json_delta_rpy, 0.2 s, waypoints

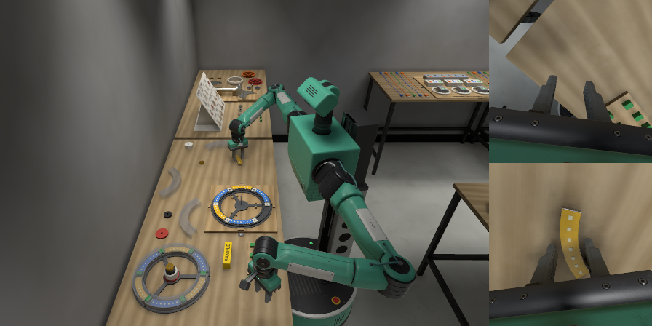R 358 -419 22, 0 0 -100, 98 22 0, 38. L 420 537 129, 1 0 -100, 46 -89 0, 39. Base. Camera 577 1145 1104, -13 -80 -58, -99 17 -1

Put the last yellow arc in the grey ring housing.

{"right": {"position": {"x": 0.1, "y": -0.1, "z": 0.0}, "rotation": {"roll": 0.2, "pitch": 0.1, "yaw": 0.0}, "grip": 0.00}, "left": {"position": {"x": -0.1, "y": 0.0, "z": -0.1}}, "base": {"forward": 0.0, "left": 0.1, "turn_left": 0.0}}
